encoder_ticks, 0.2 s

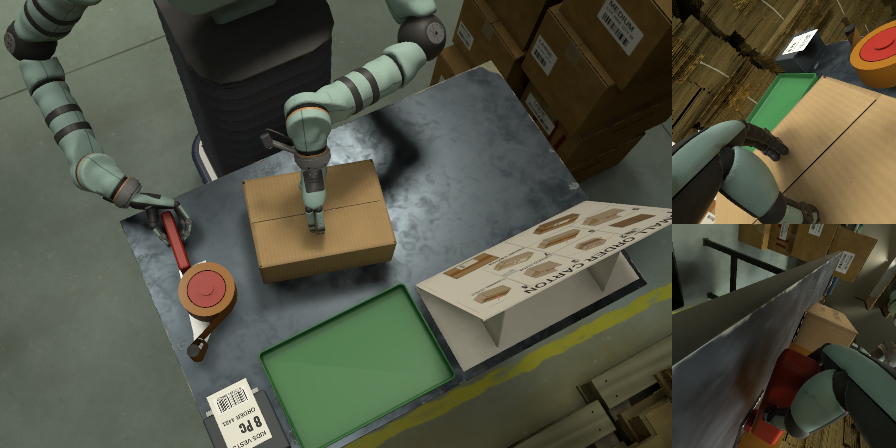R joints -23 36 -2 105 -83 35 16, 354 -329 827, 89 -8 -45, 8 100 0, 16, tips 12 26 104, 14 54 104, 3 54 104. L joints 56 15 -63 94 50 -97 93, 456 -70 916, 1 0 -100, -96 28 -1, 60, tips 13 -4 104, 17 -76 106, 4 -78 105. Torso joints 316. Base. Camera 912 -281 2092, -32 19 -93, 46 89 2
1788,2461,2025,3247,1102,2451,2231,16,12,26,104,14,54,104,3,54,104,2686,2215,1335,3113,2619,940,3110,60,13,-4,104,17,-76,106,4,-78,105,316,0,0,2048

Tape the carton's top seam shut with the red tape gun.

1787,2470,2027,3262,1098,2446,2249,1,17,58,87,17,31,95,4,43,99,2680,2214,1327,3108,2604,951,3110,62,12,-3,104,18,-77,105,4,-77,105,316,0,0,2048
